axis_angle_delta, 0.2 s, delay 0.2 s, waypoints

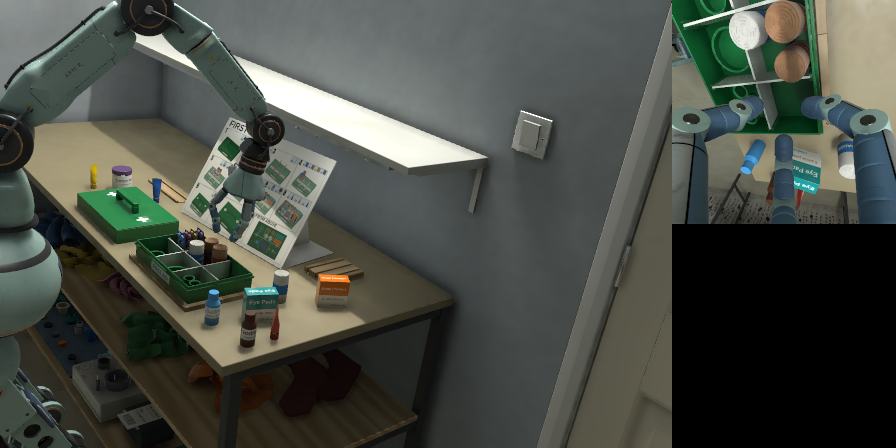R 413 -161 128, -25 3 -97, 72 -67 -21, 38, tips 0 -29 147, 22 13 147, -23 13 147. Base. Camera -406 -1406 779, 63 68 -38, 77 -63 14

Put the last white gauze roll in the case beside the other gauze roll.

position: 2.6 -5.4 -0.1; rotation: -0.04 -0.11 -0.99 15.6; gripper: 3.8; thumb: 0.0 0.0 0.0; index: -0.1 0.0 0.0; middle: 0.0 0.0 0.0
base: 0.0 0.0 0.0
